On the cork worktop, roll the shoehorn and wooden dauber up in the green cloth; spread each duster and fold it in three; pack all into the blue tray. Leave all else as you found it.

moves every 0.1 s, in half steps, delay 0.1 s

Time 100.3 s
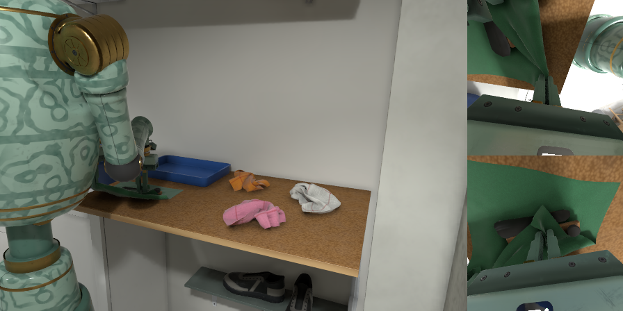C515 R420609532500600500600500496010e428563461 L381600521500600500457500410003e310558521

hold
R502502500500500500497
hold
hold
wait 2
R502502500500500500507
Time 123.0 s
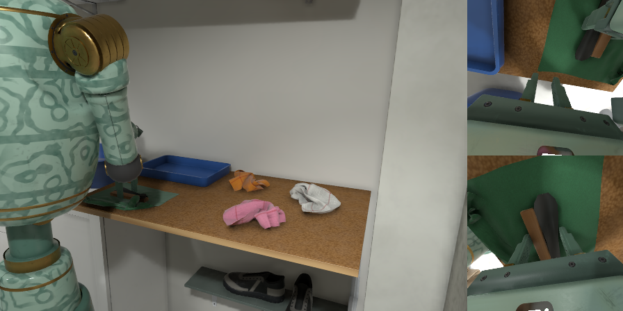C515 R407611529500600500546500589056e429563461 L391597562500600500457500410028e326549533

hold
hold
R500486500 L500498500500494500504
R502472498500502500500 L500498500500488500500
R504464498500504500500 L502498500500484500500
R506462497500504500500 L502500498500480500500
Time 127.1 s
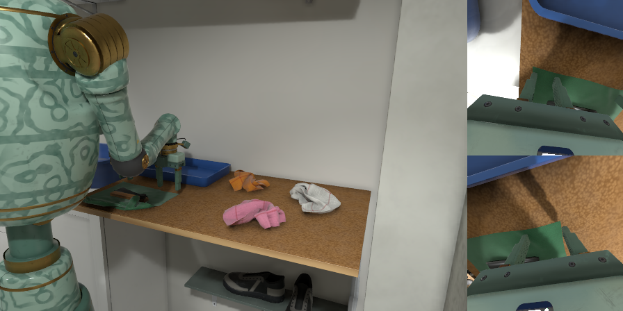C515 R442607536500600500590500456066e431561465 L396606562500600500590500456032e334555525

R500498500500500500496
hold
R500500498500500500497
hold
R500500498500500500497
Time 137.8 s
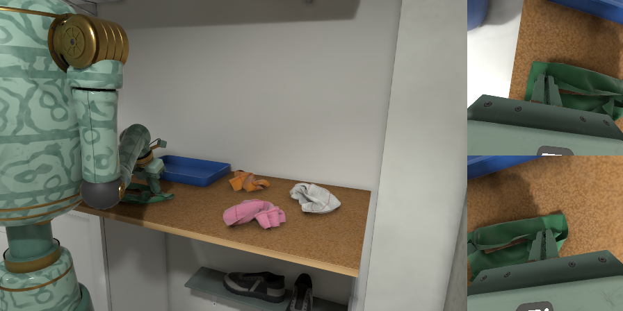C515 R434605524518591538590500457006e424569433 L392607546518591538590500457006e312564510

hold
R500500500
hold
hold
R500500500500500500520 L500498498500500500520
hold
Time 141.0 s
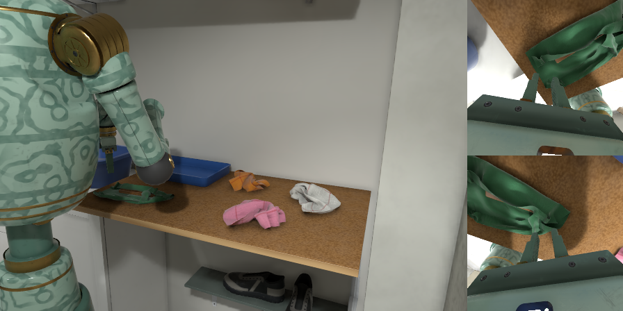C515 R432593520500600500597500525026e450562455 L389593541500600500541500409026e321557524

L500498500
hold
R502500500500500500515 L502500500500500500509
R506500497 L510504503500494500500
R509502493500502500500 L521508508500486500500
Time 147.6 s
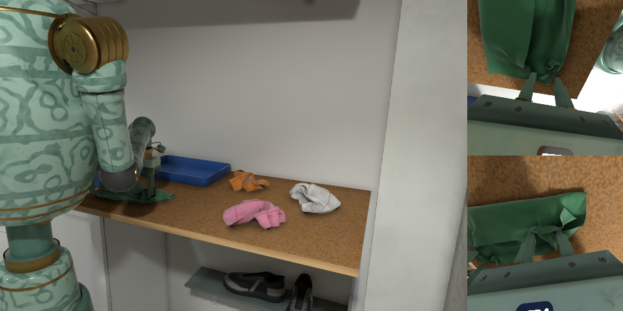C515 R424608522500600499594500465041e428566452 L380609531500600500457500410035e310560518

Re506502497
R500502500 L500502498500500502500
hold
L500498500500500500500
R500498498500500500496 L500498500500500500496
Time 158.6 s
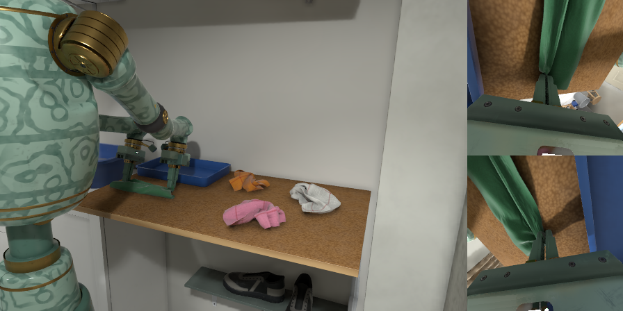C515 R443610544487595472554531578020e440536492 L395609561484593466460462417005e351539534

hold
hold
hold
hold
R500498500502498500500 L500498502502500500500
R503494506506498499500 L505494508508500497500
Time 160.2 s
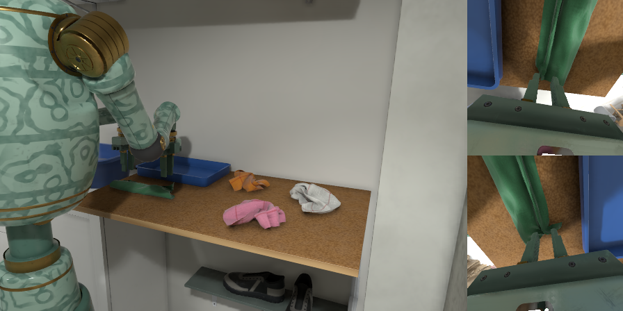C515 R439598543498600495545505589024e440553475 L398597559498600495457494410024e334547534

R473490470506498497500 L504490472508500497500
R478494476504498498500 L502492476506500497500
R483494483502498498500 L500494482
R491496491 L501498490
R498500496500500500500 L502500496500500500500
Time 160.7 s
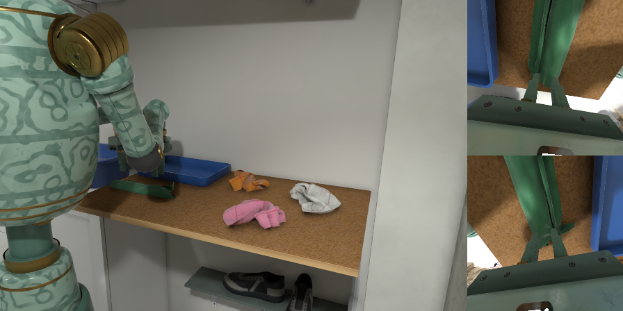C515 R433595537501600500544500590024e440558468 L399595553500600500457500410024e331550531

hold
hold
R500498500500500500540 L500498498500500500540
R500498500500500500540 L500498498500500500540
R500500498500500500540 L500500500500500500540
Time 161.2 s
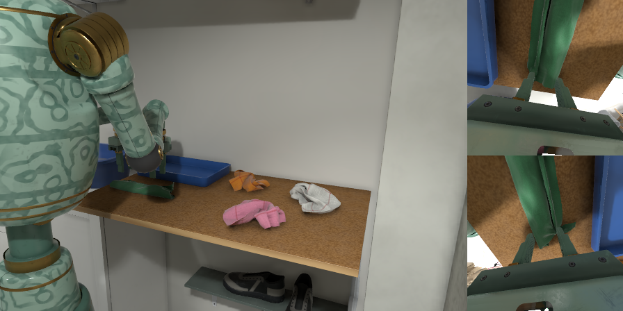C515 R433595537500600500544500590060e440558467 L399595553500600500457500410056e332550531

R500500498500500500526 L500500500500500500526
hold
hold
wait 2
R492506499500500500496 L501506492500500500496
R484514495 L505514484
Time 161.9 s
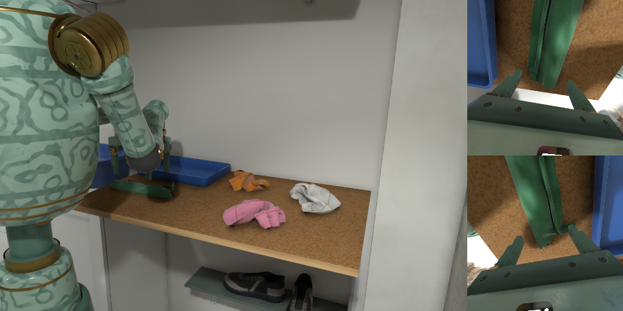C515 R433595537500600500544500590090e440558467 L399595553500600500457500410090e332550531

R477518494500500500496 L506518479500500500496
R475520494 L508520479500500500496
R479522494500500502496 L506522481
R488522495 L503522488502500500496
R492522497500500500496 L501522492
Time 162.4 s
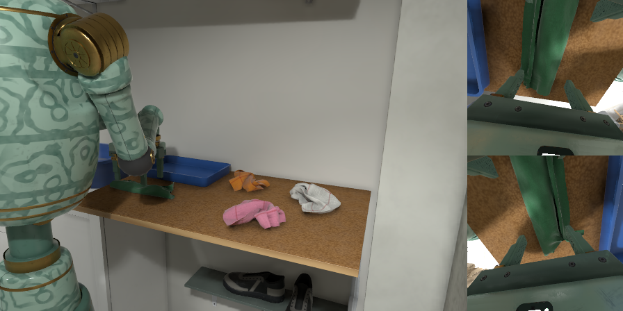C515 R428600535500600500543500590078e435560465 L401600548500600500457500410082e332553528

R496520498 L502522496500500498496
R498520500502500500496 L502520498
R498520498 L502518498500500500496
R498516498500500500496 L500516498
R498510500e502500500 L500512498500500500496
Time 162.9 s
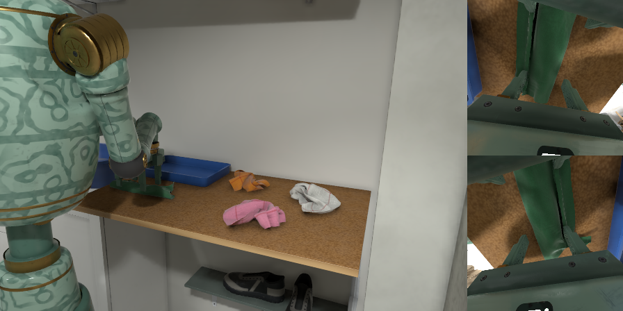C515 R427607535500600500543500590070e430561463 L401606547500600500457500410070e333554526

R500506500
hold
hold
hold
hold
hold
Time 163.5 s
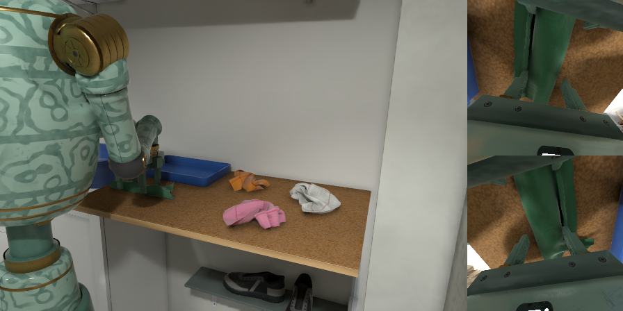C515 R426608535500600500543500590066e430561463 L401608547500600500457500410066e333554525

R498502498 L500502498
R498506496 L498506496
R498506496 L497508494
R498506496 L498506496
hold
hold
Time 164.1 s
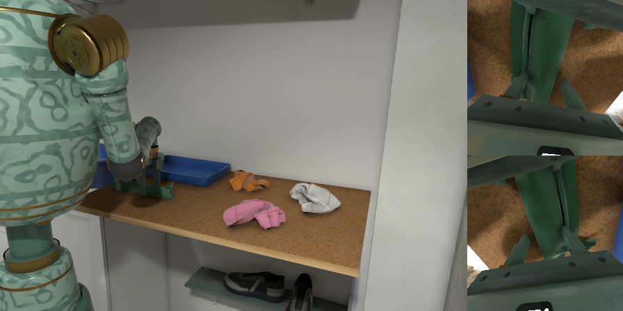C515 R426609534500600500543500590066e430562463 L401609546500600500457500410066e332555525

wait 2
R500502500 L500502500
R500504500 L500504500
R500504500 L500506498
R500504500e508500499 L500506498
Re510500499
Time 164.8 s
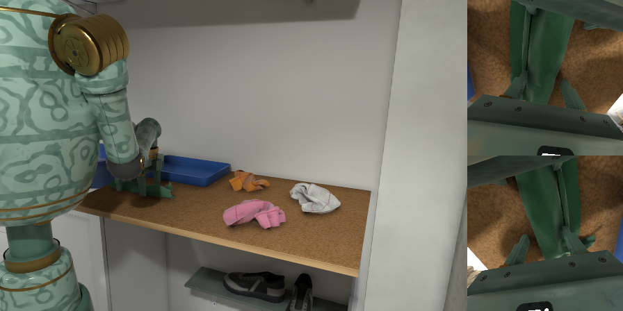C515 R426610534500600500543500590066e429562463 L401610546500600500457500410066e332555525

hold
R500502498
hold
R500502498500500500497 L500500498500500500497
R502502500500500500496 L500500500500500500496
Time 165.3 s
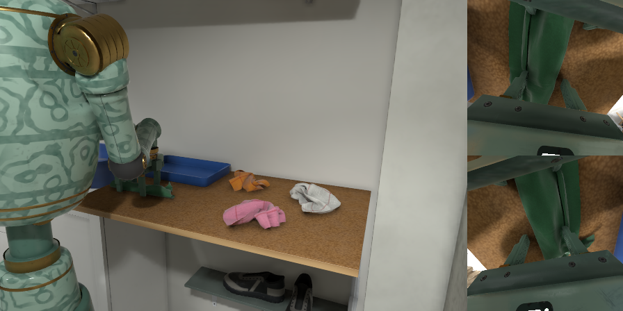C515 R426610534500600500543500590066e430562463 L401610546500600500457500410066e332555525

L500500502498500500497
R500500500
R500500502498500500497 L502498502500500500497
hold
R502498502500500500497 L500500502500500500497
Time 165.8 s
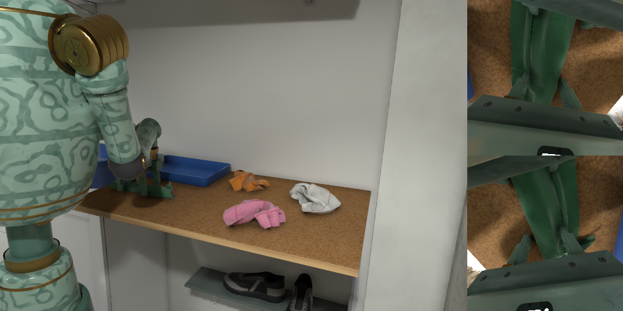C515 R426611535500600500543500590059e430562463 L401610546500600500457500410057e332555525

R502498502 L500500504
R502498502500500500497 L500498504500500500497
hold
R500500500500500500497 L500500500500500500497
hold
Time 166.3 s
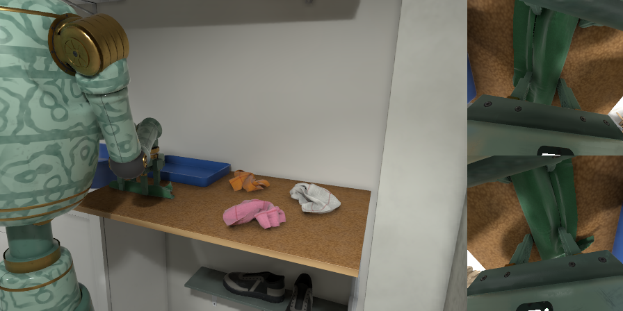C515 R427610535500600500543500590053e431561463 L402610547500600500457500410051e333555525

R500498500500500500497 L500498498500500500497
R500498500
R500500500500500500497 L500500500500500500497
hold
R500500500500500500497 L500502500500500500497
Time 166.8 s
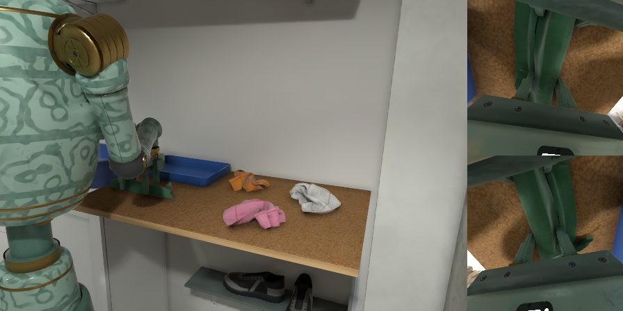C515 R427610535500600500543500590044e431561464 L402610547500600500457500410043e333555525

hold
R500500500500500500497 L500502498500500500497
hold
R500498498500500500497 L500500498500500502497
hold
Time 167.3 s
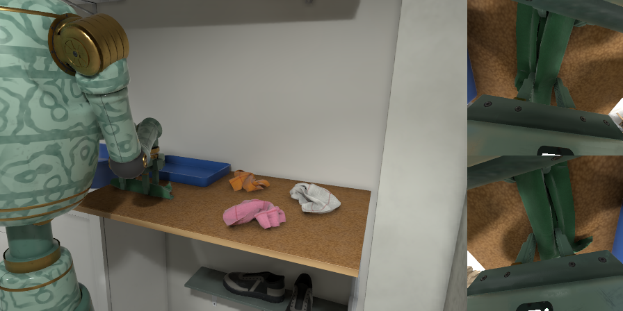C515 R427610535500600500543500590038e430561464 L402610547501600500457501410038e333555525

R500500500500500500497
hold
hold
hold
hold
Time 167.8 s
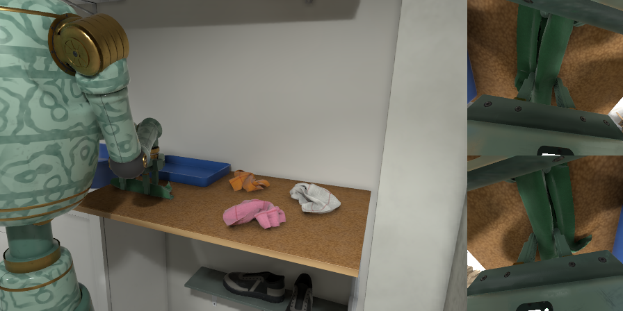C515 R427610535500600500543500590034e430561464 L402610547500600501457501410038e333555525

R500498500500500500497
R500498500500500500508
hold
hold
hold
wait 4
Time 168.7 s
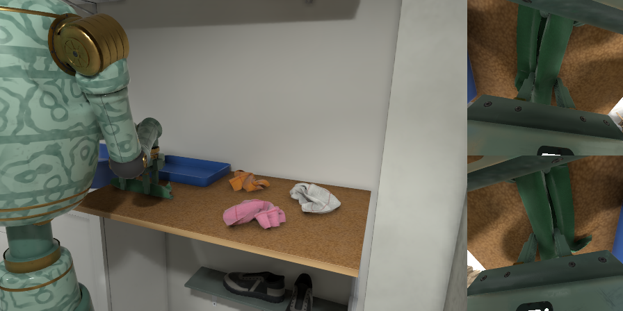C515 R427610535500600500543500590033e431561464 L402610547500600501457501410038e333555525

hold
hold
R500490498496500502500 L498490498496500500500
R498482498494500505500 L498482498492500503500
R500474500490500505500 L500474500490502505500
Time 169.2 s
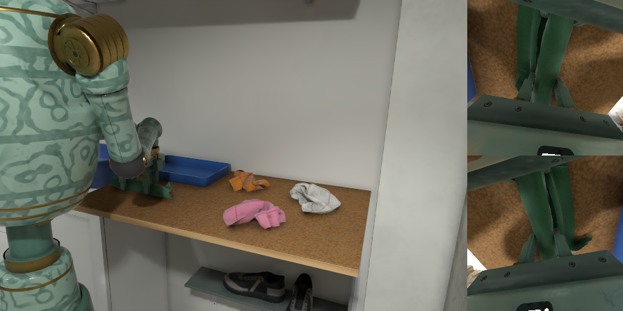C515 R427610535499600499543501590033e431561464 L402610547500600500457500410038e333554525

R500472498488500505500 L500470500488502505500
R500470498488500505500 L500470498487500507500
R498468496487500507500 L498470496485500507500
R497468494483500510500 L497468492483500508500
R497470490481500510500 L495468490481500510500
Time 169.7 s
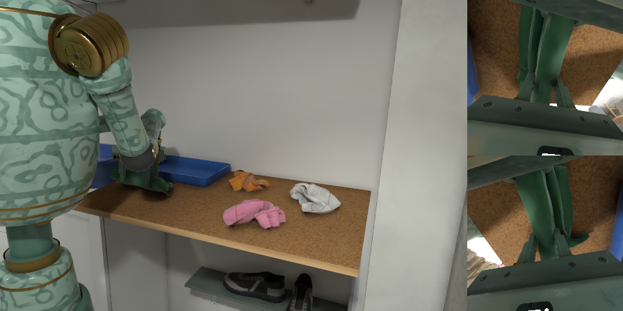C515 R426602535494599489543512589033e436557470 L401602547495599489457488410038e337551529

R495468486477500510500 L493468487477502512500
R493468485477500510500 L493470485477502512500
R493472487479500510500 L495474486479500510500
R495478488483498510500 L495478488483500508500
L495488492490500505500
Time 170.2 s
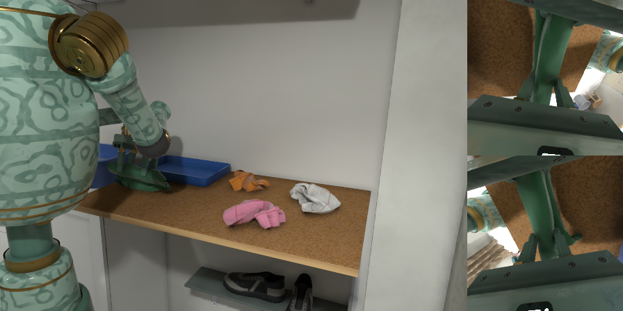C515 R425594532486594470541533585033e444550478 L400594544486594470459467415038e341545534

L498496496
R498498498
hold
hold
hold
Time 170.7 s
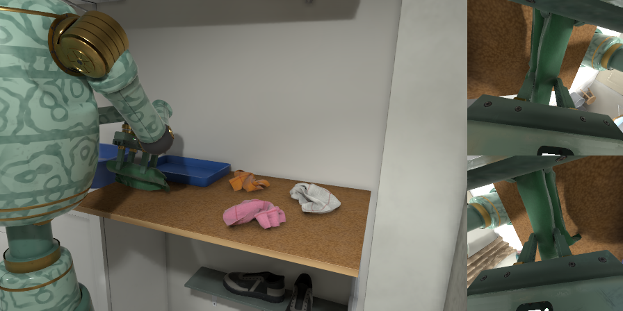C515 R425593531484593466540537584033e446549479 L400593543484593466460463416038e341543535

hold
hold
hold
hold
hold
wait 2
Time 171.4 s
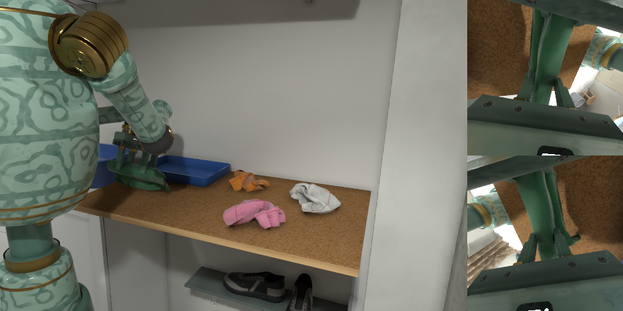C515 R425593531484593466540537584033e446549479 L400593543484593467460463416038e341543535

hold
hold
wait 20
R502506502 L500506502
R502514504502500498500 L502512504502500498500
R503520506504500498500 L503518506504500498500
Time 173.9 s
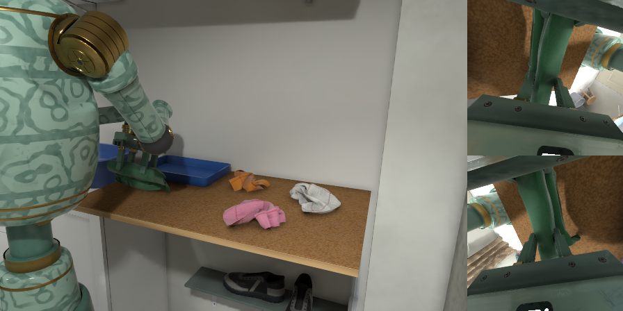C515 R425593531484593466540537584033e445549479 L400593543484593466460463416038e342544535

R505522508504500498500 L503522506504502498500
R505524510506500497500 L503524508506502497500
R507524511508500497500 L505524510506500497500
R507522511508500495500e486504497 L505522512506500497500
R507520513508500495500 L507520513508500495500
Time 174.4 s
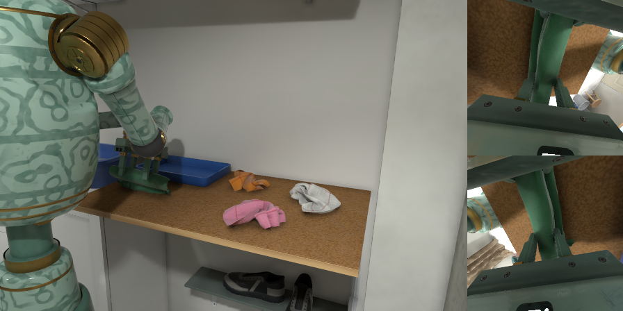C515 R426600534485594471541533585033e440551478 L401599545486595471459468415038e343546532

R510520519512500495500 L510520519512500495500
R510520523513500493500 L510520523513502493500
R512516527515500493500 L512516525515502493500
R513514529515500493500 L512516527515500493500
R515512529515500493500 L515514529515500493500
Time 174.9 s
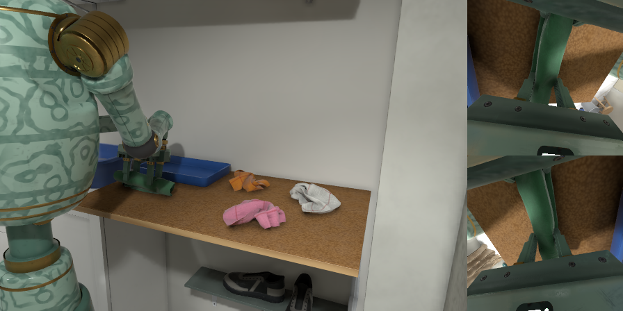C515 R428605539490598481542522588033e435552478 L404605551491598481458479412038e344547530

R515510529515502493500 L515510529513500493500
R515508529515500493500 L515508529513500493500
R513506529513500493500 L515508529513500493500
R512506527511500493500 L512506527514502495500
R512506525512500495500 L512504525512502495500
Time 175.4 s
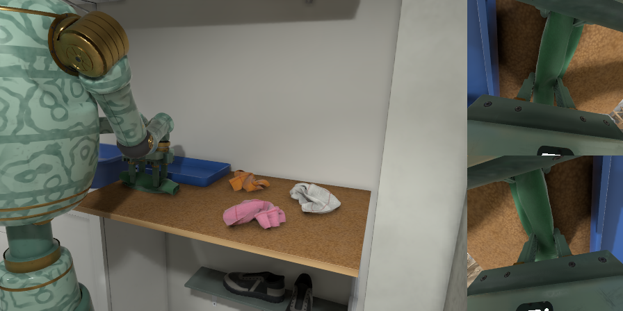C515 R432608547497600494543507590033e431551478 L407608559497600494457493410038e345547530

R512504525512500495500e502498504 L512504523510500495500
R510504523510500495500 L510504521510500495500
R510504519508500495500 L510504517508500495500
R507502513508500497500 L507504513506500497500
R503500508
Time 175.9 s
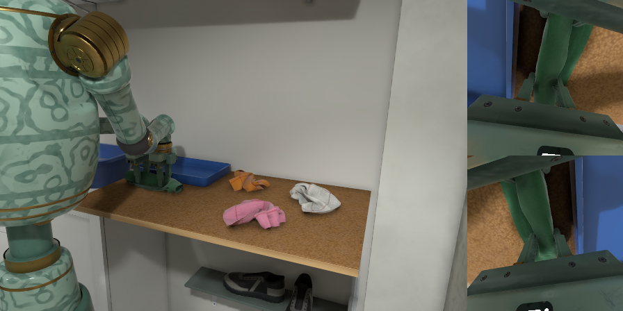C515 R435610554501600503543497590033e431550480 L411610566502600503457504410038e346546531

R500500502
hold
hold
hold
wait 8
R500498500500500500523 L500500500500502500518
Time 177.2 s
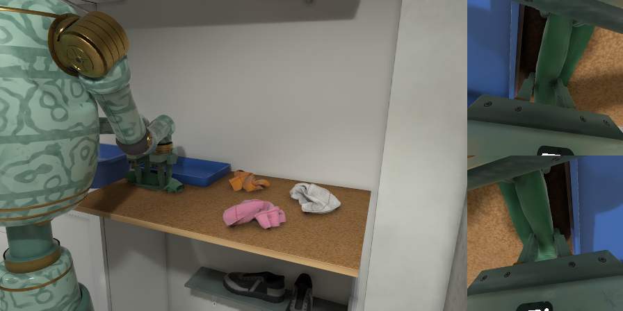C515 R436610555502600505543495590033e430550480 L411610567502600505457505410038e346545531

hold
L500500500500500500500
hold
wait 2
R500484498498500500500 L498482498498500500500
R500468496494500501500 L498466498494500503500
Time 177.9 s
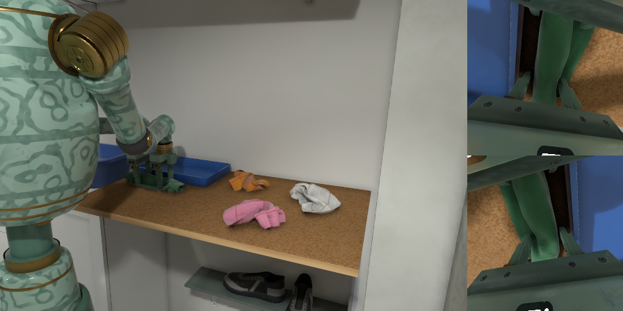C515 R436610555502600505543495590056e430550480 L411610567502600505457505410056e346545531

R498456496494500503500 L498456498494500503500
R500454498494500503500 L500454496494500503500
R502454496496502502500 L498454496496498502500
R503456492498506502500 L496458496498496502500
R511458485498514500500e526504494 L492462495500490502500
